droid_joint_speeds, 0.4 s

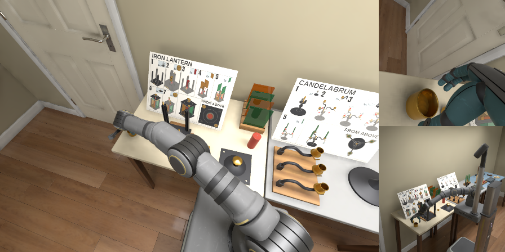R joints -60 75 14 41 -47 36 43, 370 578 54, 7 -6 -100, 70 72 0, 62, tips 13 2 105, 20 76 106, 5 77 105. Torso joints 567. Base. Head 16 56. Camera 8 180 747, 54 15 -83, 28 -96 0

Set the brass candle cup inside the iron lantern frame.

[0.00, 0.13, -0.01, -0.08, 0.00, -0.09, -0.03, 0.34, 0.000, 0.008, 0.000, 0.000, -0.017, 0.000, 0.000, -0.013, 0.000, 0.000, 0.000, 0.000, 0.000, 0.00, 0.00]
